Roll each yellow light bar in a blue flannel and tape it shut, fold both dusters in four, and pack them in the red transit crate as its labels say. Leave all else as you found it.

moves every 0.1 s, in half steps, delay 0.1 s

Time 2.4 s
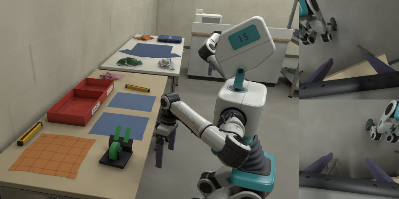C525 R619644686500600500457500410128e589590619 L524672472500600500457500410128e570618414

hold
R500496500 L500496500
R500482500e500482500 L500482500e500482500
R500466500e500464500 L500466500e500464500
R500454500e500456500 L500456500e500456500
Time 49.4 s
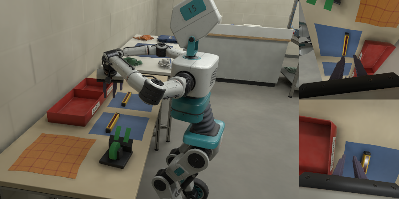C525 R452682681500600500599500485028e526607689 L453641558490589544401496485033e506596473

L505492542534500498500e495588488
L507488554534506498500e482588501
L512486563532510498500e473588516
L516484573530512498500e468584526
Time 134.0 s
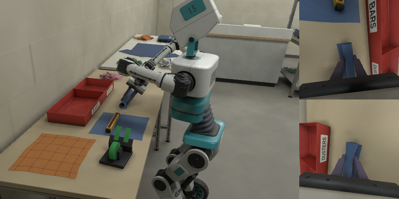C525 R470689677442581510580558487031e559601717 L465689643442581509420442513032e473604574

R496496500503500516500 L496498500503500516500
R498498500
hold
hold
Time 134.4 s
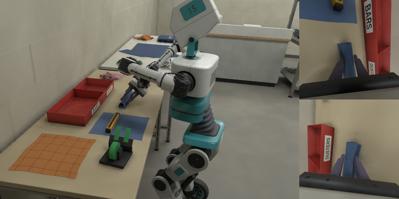C525 R470689677437577511576564488036e560604718 L464689643437577510424436512037e474604576

hold
R500500500500500498503 L502500500500500498503
R506500500497500490500 L508500500497500490500
R514498499497500478504 L514498497497500478504e493492484
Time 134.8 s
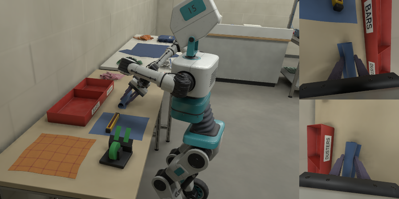C525 R470689677439579510578562487039e560602718 L465688643439579510422438513040e474604576

R518496497496500472500 L516496497496500472500
R518494497494500470504 L518494497494500468504
R520494497494500468500 L518494497494500468500
R520492497496500468504e479472479 L520494497496500468504
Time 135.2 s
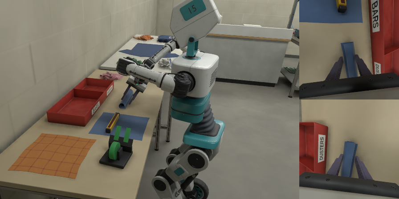C525 R474687677458591507589542486047e556595715 L469687642459591506410458515048e472604570

R520494497496500468500e477480479 L520496497496500468500
R522496495494500468503e477492483 L522496497496500468500
R522498495494500470500e477498485 L522496499494500472500
R520500497496500474500 L520498497495500476500
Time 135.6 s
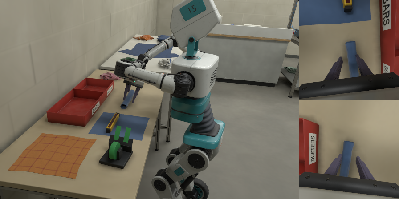C525 R479686676481598503597520485054e551592711 L474686641481598503403481515052e470606567

R514500497497500484500 L512500497497500484500
L502500500500500494503
R500500500
hold
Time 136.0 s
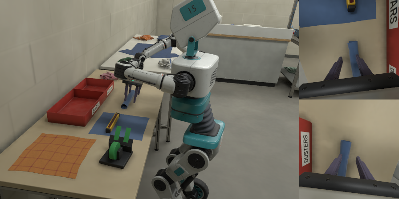C525 R481686676488599502598512484054e550593710 L475686641488599502402488516054e470607567

hold
hold
hold
R496492500500500498500 L496492500
R490484501500500496500 L490486501500500498500
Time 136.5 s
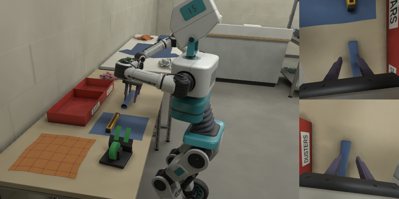C525 R480686676488599502598512484054e550593710 L475686641488599502402488516055e470607567

R482488503500500492500 L482488501500500492500
R478496505499502486500 L476494503497500486500
R478502503497502486500 L476502503497500486500
R482506503497502488500 L482508503499502488500
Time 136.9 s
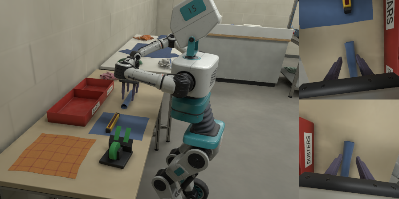C525 R476684676497600500599503484054e544594706 L470684642497600500401497516055e470609567

R492514502 L490514503500502492500
R496522500500500498500 L494520500
R498524502 L500526500
R500524500 L500524500
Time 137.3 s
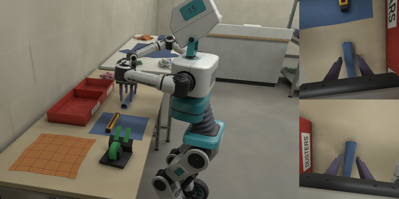C525 R475688677500600500599500483054e541598704 L469688642500600500401500517055e470612567

R500516498 L500514500
hold
hold
R500500500500500500497 L500500500500500500497
Re500490496
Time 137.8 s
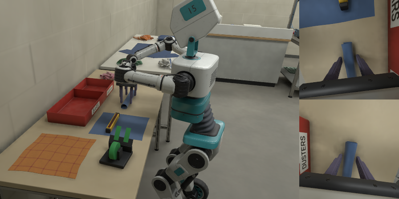C525 R475690676500600500599500483054e540599704 L469690642500600500401500517055e469613567

hold
L500500500500500500497
hold
R500500502500500500497 L500500500500500500497
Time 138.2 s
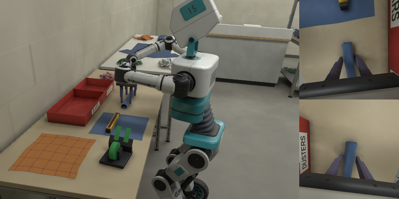C525 R475690676500600500599500483051e540597703 L469690642500600500401500517049e469613567

hold
R502500500500500500497 L500500500500500500497
hold
R500500500500500500497 L500500500500500500497
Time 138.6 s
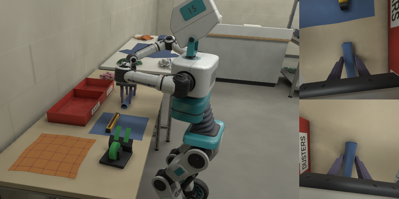C525 R475690677500600500599500483045e540597704 L469690642500600500401500517043e469613567

hold
R500500500500500500497 L500500500500500500497
hold
R500500500500500500497 L500500500500500500497
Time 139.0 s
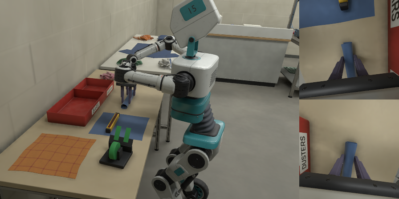C525 R475690677500600500599500483039e540597704 L469690642500600500401500517037e469613567

hold
R500500500500500500497 L500500500500500500497
hold
R500500500500500500497 L500502500500500500497
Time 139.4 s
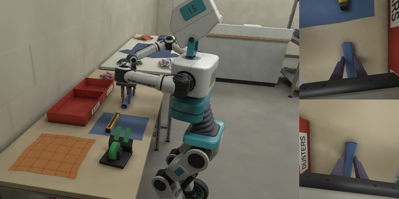C525 R475690677500600500599500483033e540597704 L469690642500600500401500517033e469613567

hold
R498500500500500500497
hold
hold
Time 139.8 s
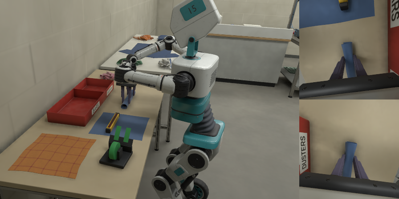C525 R475690677500600500599500483032e540597704 L469690642500600500401500517032e469613567

R500500500500500502500 L500500500500500502500
R496500500503500512500 L496500500503500512500e500480498
R492498502503500524500 L494498500503500524500
R492496502504500530500 L494496502504498530500
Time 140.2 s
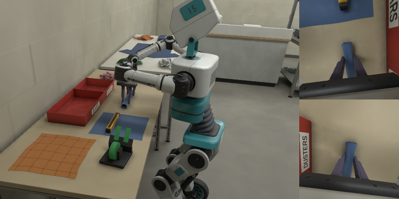C525 R474690677491600502598509484032e543596706 L468690642491600502402491517032e470610567

R492496502506500530500 L494498502506498530497
R492496502506500530500 L492498500506500530500
R492496500504500530500e536502526 L492496500504500530500
R494496502504500530500e534518528 L494498502504500530500
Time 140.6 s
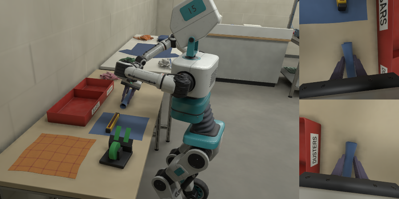C525 R472689677468595506593532485032e551594711 L467689642468595505407467515032e471606569

R494498502504500530500 L494498502504500530500
R492498500504500530500 L492498500504500530500
R492498500506500530500 L494498500504500528500
R494498502506500530500 L494498500504500528500
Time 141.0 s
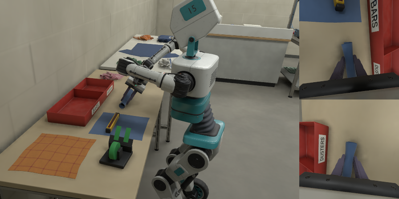C525 R471689677447585509583553487032e557599716 L465689643447585508417447514032e473603573

R494498500504500528505 L494498500504500528505
R496498500503500518500 L496498500503498518500
R498498500
L500500500500500500500
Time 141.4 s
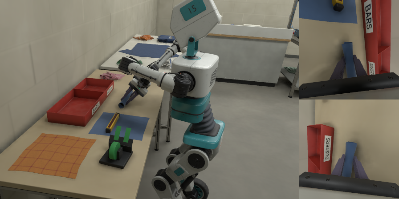C525 R470689677436576511575564488032e560604718 L464689643436576510425435512037e475604577

hold
hold
hold
hold
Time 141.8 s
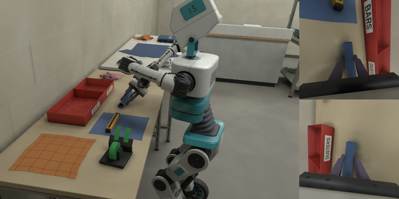C525 R470689677436576511576564488037e560604718 L464689643436577510424436512037e475604577

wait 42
R500500500500500498503 L500500500500500498503
R506498500497500488500 L506498498499500488500
R514498499497500478507 L514496497497500478506
R518496497496500472500 L518496497494500472500
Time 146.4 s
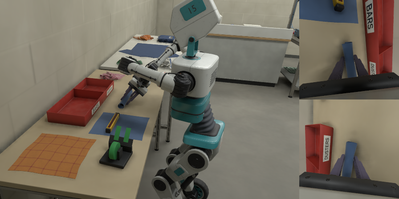C525 R471688677443582509581558487037e559600717 L466688642443582509419443513043e474603574

R518494497494500468511 L518494497494500468504
R518494497494500468500e481464479 L518494497496500468500
R520494497496500468504 L520494497496500468504
R522494497496500468500 L520496497496500468500
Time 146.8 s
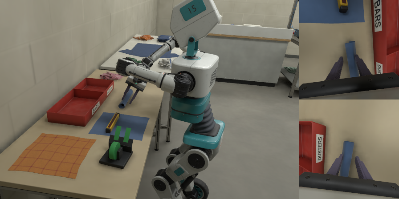C525 R475687677464593506592536485052e555593713 L470687642465593506408464515051e471604569

R522496495494500468500 L520496499496500470503e493508486
R522498495494500470500 L522498497494500472500e495508490
R520498497494500474500 L520498497496500474500e496512492
R512500497497500484500 L512500497497500484500e498506496
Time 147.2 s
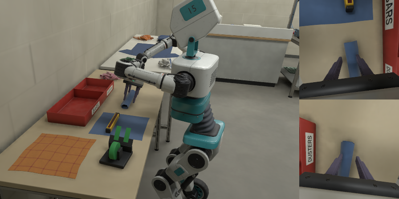C525 R480686676486599502598515485052e550593710 L475686641486599503402486515054e470607567

R504502498500500494503
hold
R500500500
hold
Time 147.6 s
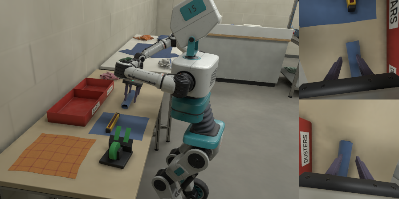C525 R481686676488599502598512485054e549593709 L475686641488599502402488516054e470607567

hold
hold
R496492500 L496492500500500498500
R490484503500500498503 L490484503500500496504
R484486503500502492500 L482486503500500492500
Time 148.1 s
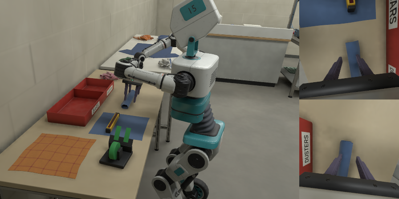C525 R480684676489599502598511485058e549592709 L474685641489599502402489516054e470606567

R480496503497502486500 L476494503497502486506
R480504503497500484500 L478504503497502486500
R484508503499500488500 L484510503499500488500
R490514503500500494500 L490516501500500494500
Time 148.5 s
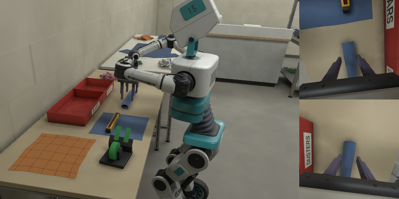C525 R475685676499600500599501484058e542595705 L470685642499600500401499516060e470609567

R496522500500500498503 L496520500
R500526502 L500524502
R500524500 L500524500500500500500
R500514500 L500516498
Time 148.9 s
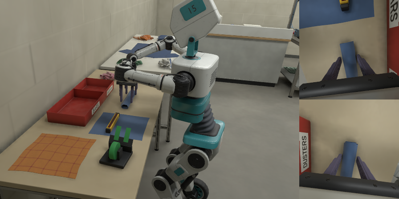C525 R475690677500600500599500484061e541598704 L469690642500600500401500517060e470612568

R500504500
L500500500
R500500500500500500497 L500500500500500500497
hold
L500500500
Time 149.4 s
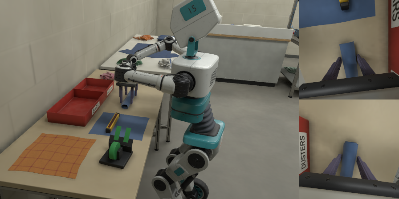C525 R475690677500600500599500484061e540598704 L469690642500600500401500517060e470612568

hold
R500500500500500500497
hold
R500500500500500500497 L500500500500500500497
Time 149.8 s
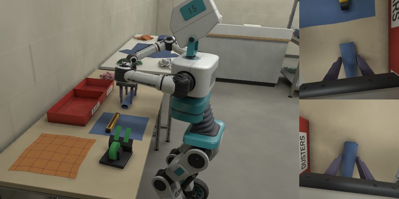C525 R475690677500600500599500484055e540598704 L469690642500600500401500517057e470612568

hold
R500500500500500500497 L500500500500500500497
hold
R500500500500500500497 L500500500500500500497
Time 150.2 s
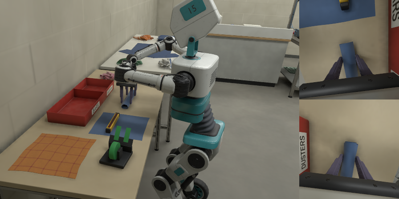C525 R475690677500600500599500484049e540598704 L469690642500600500401500517051e470612568

hold
R500500500500500500497 L500500500500500500497
hold
R500500500500500500497 L500500500500500500497
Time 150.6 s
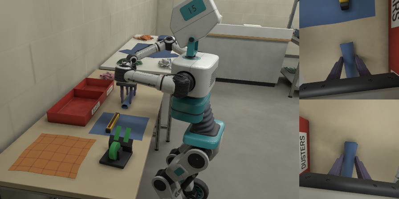C525 R475690676500600500599500484043e540598704 L469690642500600500401500517045e470612568

hold
R500500500500500500497 L500500500500500500497
hold
R500500500500500500497 L500500500500500500497
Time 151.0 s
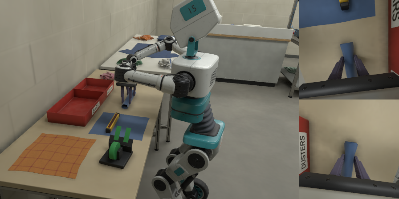C525 R475690676500600500599500484037e540598704 L469690642500600500401500517039e470612568

hold
R500500500500500500497 L500500500500500500497
hold
R500500500500500500497 L500500500500500500497
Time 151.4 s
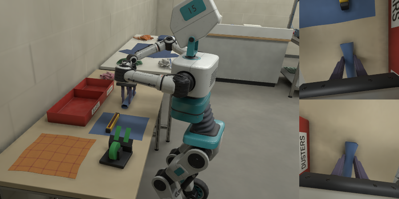C525 R475690676500600500599500484032e540598704 L469690642500600500401500517032e470612568

hold
R500500500500500502497e502494500 L498500500500500502497
R496500502503500514500e515486509 L496500502503500512500
R492498502503500524500 L492498502503500524500
R490498503504500528500 L492496500506498530500
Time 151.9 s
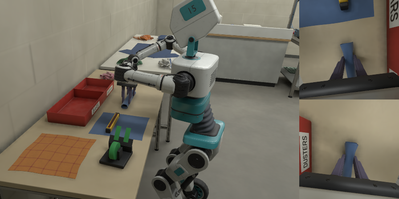C525 R474690677490600502598510484032e544596706 L468690642491600502402491517032e470610567

R490496503504500530500 L492498500506498530497
R490496501504500530500 L490496501504500530500e507474510
R492498502504500530500 L490496503504500530500e509476515
R492498502506500530500e532512524 L490498503504500530500e509482515
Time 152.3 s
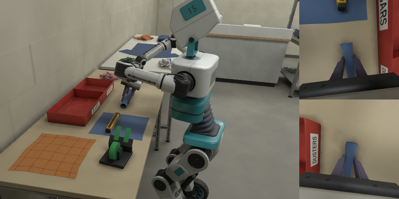C525 R472689677468595505593533485032e551594711 L466689642468595505407468515032e471606569

R492498500506500530500 L492498500506500530500
R490498501504500530500 L492498500506498530500
R490498503504500530500 L492498500504498530500
R492498502506500528500 L492498500504500530500
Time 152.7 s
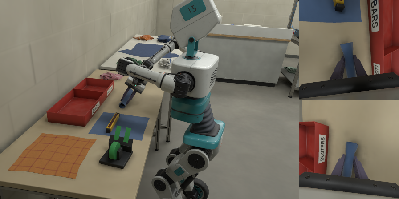C525 R470689677447584509583554487032e557599716 L465689643447585509417447513032e473603573

R492498500504500526506 L494498500504500528506
R494498500503500518500 L494498500503498518500
hold
L500500500500500500500
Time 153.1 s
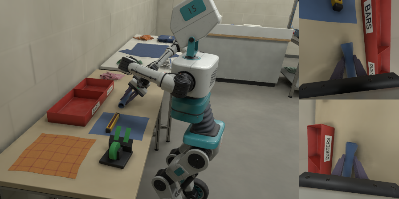C525 R469689677436576511575565488032e560603718 L463689643436576510425435512038e475604577

hold
hold
R502500500500500498503 L502500500500500498503
R508498500497500488500 L508500500497500488500
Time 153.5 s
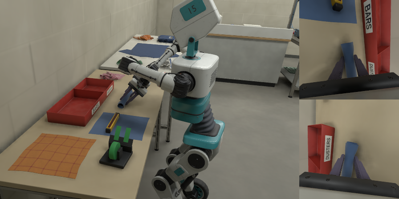C525 R469689677437577511576564488041e559603718 L464689643437577510424436512041e475604577

R514498499497500478504 L514498497497500478504
R516496497496500472500e487468487 L516496497496500472500
R516494497494500468504e487480489 L518494497494500468503
R518492497494500468500e485486489 L518492497494500468500
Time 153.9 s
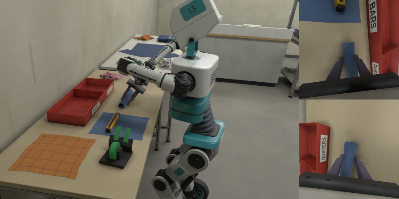C525 R473688677453588508587547486049e557597715 L467688642453588507413453514048e472603572

R522492497494500468504 L520494497496500468504
R522494495496500468500 L522494497496500468500
R522496495496500468503 L522496497496500468504
R520498497494500470500 L520498497496500470500e496508492
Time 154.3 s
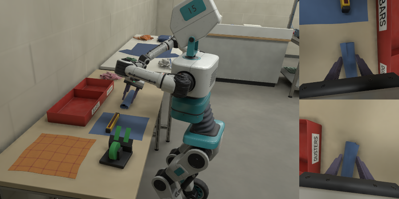C525 R477686676476597504596525485056e553595712 L472686642476597504404476515056e470605568

R518500497494500474500 L516498497496500474500
R512500497497500484500 L510498499497500486500
hold
hold
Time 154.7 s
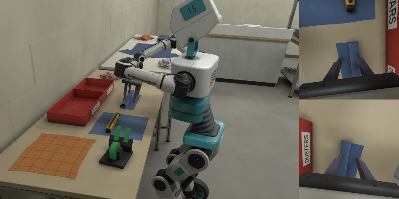C525 R480686676488599502598512485056e550596710 L474686641488599502402488516056e470606567

L500500500500500500500
R498498500
R496492502 L494492500
R492486502500500498500 L490486501500500498500
R484488503500502492500 L482488501498502492500
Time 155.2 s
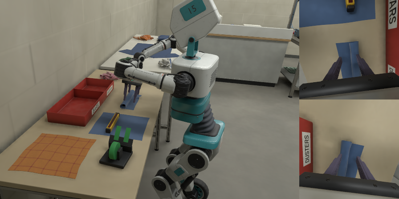C525 R479685676488599502598512484056e549595710 L474685641488599502402488516056e470606567

R478494503499504486500 L476496503497504486500
R480502503497504486500 L476502503499504486500
R484508501497502488500 L482506503499502488500
R492514500e477506483 L490514503
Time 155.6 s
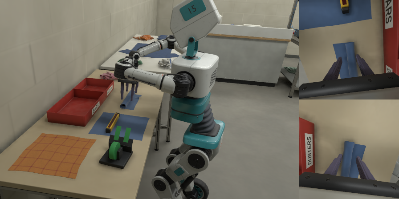C525 R475684677498600500598502482056e542597705 L469684642498600501402498518056e470609567

R496522500500500498500 L496522502498500498500
R498526502 L498526500
R500526500 L498526500500500500500
R500514500
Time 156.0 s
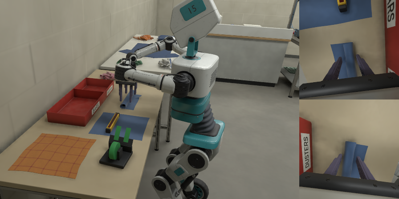C525 R474689677500600500598500482056e541599704 L468689642500600500402500518056e470612568

R502504500 L500504500
hold
R500500500500500500497 L500500500500500500497
hold
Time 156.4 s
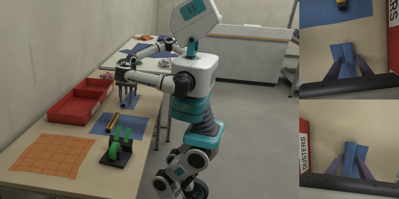C525 R474690677500600500598500482056e541600705 L468690642500600500402500518056e470612568

hold
hold
R500500500500500500497
L500500500500500500497
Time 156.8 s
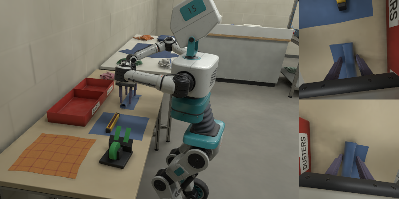C525 R474690677500600500598500482050e541600704 L468690642500600500402500518053e470612568

R500500500500500500497
L500500500500500500497
R500500500500500500497
L500500500500500500497
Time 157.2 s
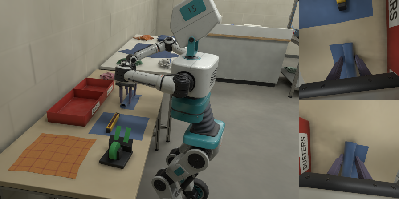C525 R474690677500600500598500482044e541600704 L468690642500600500402500518047e470612568

R500500500500500500497
L500500500500500500497
R500500500500500500497
L500500500500500500497
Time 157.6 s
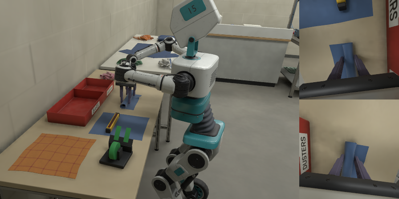C525 R474690677500600500598500482038e541600704 L468690642500600500402500518041e470612568

R500500500500500500497
L502500500500500500497
R500500500500500500497
L500500500500500500497
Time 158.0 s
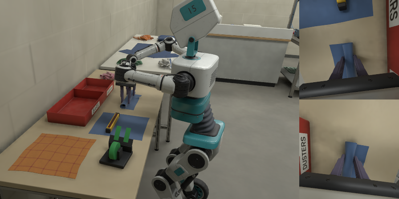C525 R474690677500600500598500482032e540600704 L468690642500600500402500518035e470612568

R500500500500500500497
L500500500500500500497
R500500500500500500497
L500500500500500500497
L500500500500500502500
